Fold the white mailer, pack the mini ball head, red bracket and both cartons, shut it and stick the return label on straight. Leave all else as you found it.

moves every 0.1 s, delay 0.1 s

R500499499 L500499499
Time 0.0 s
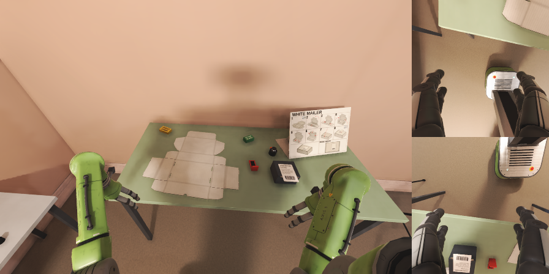C541 R593659314500600500400500492126t518426647i518574647m482574647r482426647e550620255 L407659330500600500600500509126t518574647i518426647m482426647r482574647e435617261 E494541

hold
Re501507502 Le500499500
R500500499 L500500499
hold
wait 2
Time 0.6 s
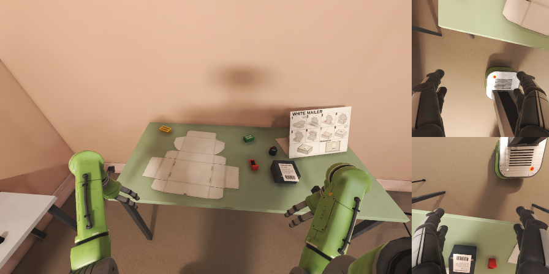C541 R593658314500600500400500491126t518426647i518574647m482574647r482426647e550621256 L407658330500600500600500509126t518574647i518426647m482426647r482574647e435615261 E494541

B501501499
B505506495
B514516488
B524528480
B533537473
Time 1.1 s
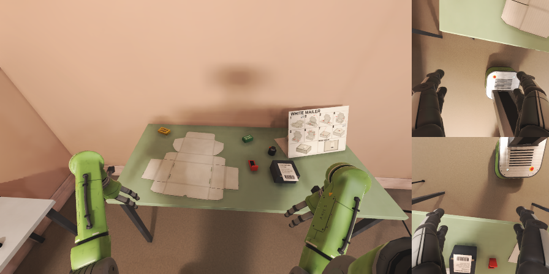C541 R592658315499600500400499491126t518426647i518574647m482574647r482426647e547621258 L405657331499600500600501509126t518574647i518426647m482426647r482574647e432616263 E494541

B539543468
B540545467
B538543468
B534537472
B526529478
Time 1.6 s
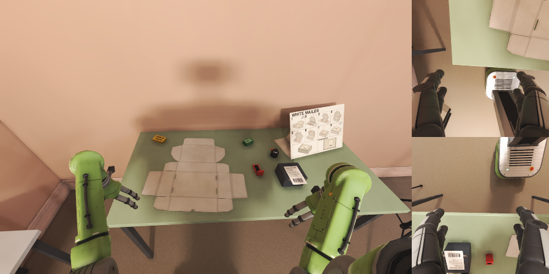C541 R594658314500600500400500492126t518426647i518574647m482574647r482426647e552621255 L408659329500600500600500509126t518574647i518426647m482426647r482574647e437615260 E495541

B516518486
hold
hold
hold
hold
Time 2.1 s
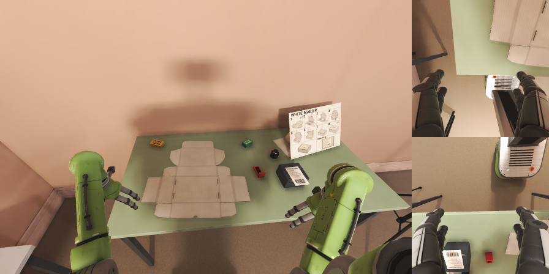C541 R593658314500600500400500492126t518426647i518574647m482574647r482426647e550621256 L407658329500600500600500509126t518574647i518426647m482426647r482574647e435615261 E494541

hold
hold
hold
hold
hold
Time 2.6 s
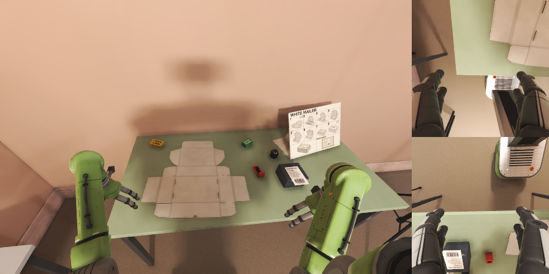C541 R593658314500600500400500491126t518426647i518574647m482574647r482426647e551621255 L407658329500600500600500509126t518574647i518426647m482426647r482574647e436615260 E494541

hold
hold
E504511
E512533
E519556
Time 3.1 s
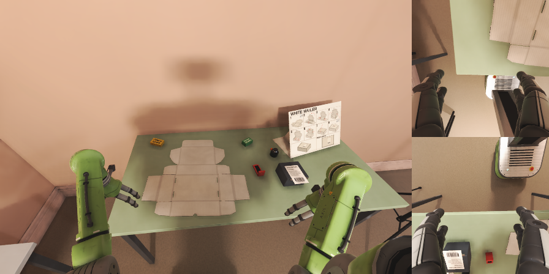C544 R594657313500600500400500493126t518426647i518574647m482574647r482426647e550620255 L408657331500600500600500507126t518574647i518426647m482426647r482574647e436615262 E495544

E522564
E517550
hold
hold
hold
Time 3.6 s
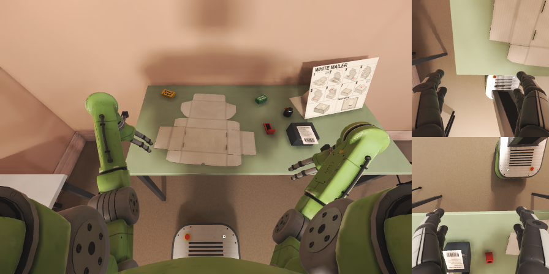C557 R601653308500600500400500501126t518426647i518574647m482574647r482426647e552616254 L417653341500600500600500499126t518574647i518426647m482426647r482574647e438610270 E500557

hold
hold
hold
R514500495497493493500t500502500i500499500m500499500r500501500 L502500500501505499500t500498500i500502500m500502500r500498500
R529499491494485485500t500507500i500493500m500493500r500507500 L504502502502512499500t500493500i500507500m500507500r500493500
R543494491491479478500t500512500i500488500m500488500r500512500 L506503505503519499500t500488500i500512500m500512500r500488500
